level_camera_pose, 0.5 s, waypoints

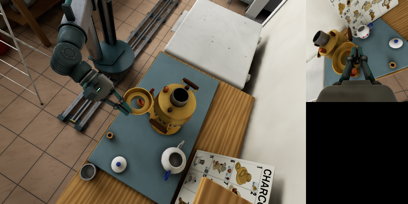R -35 489 179, 75 48 -45, -65 45 -61, 3. Camera 718, 10 91 39, 99 -11 0
R491622295575548455435545439003

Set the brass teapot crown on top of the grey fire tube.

R508594306576547455435545439000
